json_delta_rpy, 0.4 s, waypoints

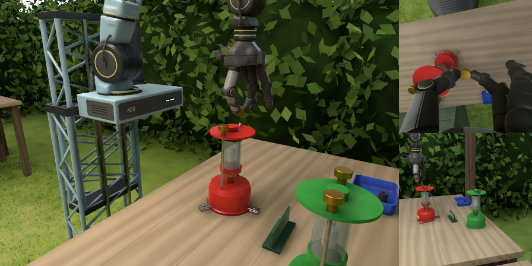R 533 38 256, -1 1 -100, 24 97 1, 20, tips 0 -23 175, 30 97 176, 0 20 177, -30 95 176. Camera 876 -686 426, -53 79 -31, 83 56 0

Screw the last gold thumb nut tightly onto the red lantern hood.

{"arm": {"position": {"x": 15.7, "y": -33.9, "z": 44.6}, "rotation": {"roll": 0.0, "pitch": 0.1, "yaw": 34.9}, "grip": 0.03, "thumb": {"thumb_x": 0.0, "thumb_y": 9.5, "thumb_z": -3.3}, "index": {"index_x": 0.0, "index_y": -1.2, "index_z": 0.6}, "middle": {"middle_x": 0.0, "middle_y": -16.1, "middle_z": -6.2}, "ring": {"ring_x": 0.0, "ring_y": 0.4, "ring_z": -0.1}}}
